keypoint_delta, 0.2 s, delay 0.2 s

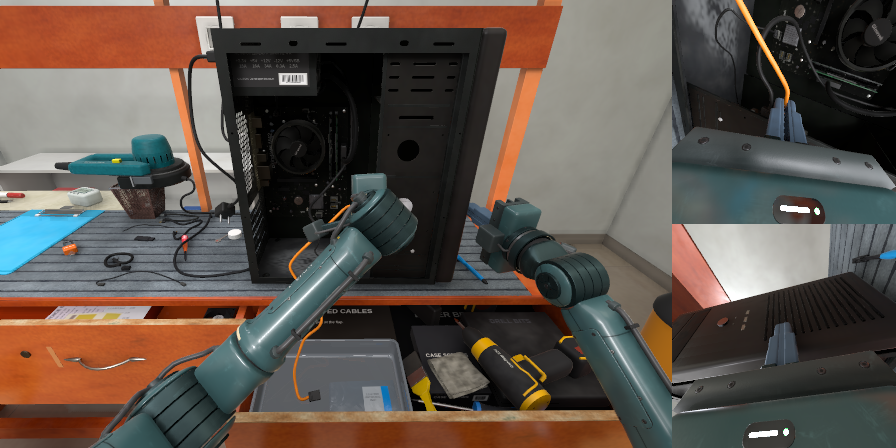R 252 255 524, -24 -1 97, -1 100 1, 0. L 46 242 515, -4 34 94, -5 -94 34, 3. Base. Head 0 29. Camera 1361, 0 48 88, 100 0 0

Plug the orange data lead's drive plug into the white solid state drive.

R498500500498500500498500500 L495497502514505500511496503 B500500500
